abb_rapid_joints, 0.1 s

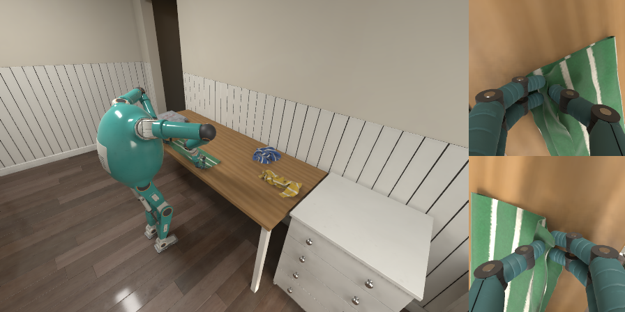R joints 81 80 -116 142 23 -60 -92, 326 -281 829, 44 -2 -90, -86 -30 -42, 4, tips 0 -11 145, 12 11 146, -12 10 146. L joints 89 67 -121 140 -154 63 93, 340 226 828, 44 0 -90, 83 -38 41, 4, tips 0 11 145, 12 -10 146, -12 -11 146. Torso joints 488. Base. Camera -407 -1263 1666, 63 58 -52, 70 -72 5
T_ROB_R: MoveAbsJ [81.3,80.2,-116.3,142.3,22.8,-60.1,-92.1], vmax, fine, tool0;
T_ROB_R: g_MoveTo 3.8;
T_ROB_R: Set_thumb [0.0,-10.6,144.8];
T_ROB_R: Set_index [11.5,10.6,146.1];
T_ROB_R: Set_middle [-11.5,10.0,146.1];
T_ROB_L: MoveAbsJ [89.3,66.9,-120.6,140.3,-154.4,63.1,93.3], vmax, fine, tool0;
T_ROB_L: g_MoveTo 4.2;
T_ROB_L: Set_thumb [0.0,11.0,144.8];
T_ROB_L: Set_index [11.5,-10.0,145.8];
T_ROB_L: Set_middle [-11.5,-10.6,146.0];
Set_torso [487.7];
Set_base [0.0,0.0,0.0];

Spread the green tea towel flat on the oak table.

T_ROB_R: MoveAbsJ [82.3,80.2,-116.5,142.0,25.4,-59.3,-93.3], vmax, fine, tool0;
T_ROB_R: g_MoveTo 18.2;
T_ROB_R: Set_thumb [0.0,-19.6,145.8];
T_ROB_R: Set_index [11.5,18.6,147.1];
T_ROB_R: Set_middle [-11.5,18.0,147.1];
T_ROB_L: MoveAbsJ [89.8,67.1,-120.6,140.5,-152.9,62.6,92.7], vmax, fine, tool0;
T_ROB_L: g_MoveTo 18.4;
T_ROB_L: Set_thumb [0.0,20.0,145.8];
T_ROB_L: Set_index [11.5,-18.0,146.9];
T_ROB_L: Set_middle [-11.5,-18.6,147.0];
Set_base [0.0,-0.1,0.0];
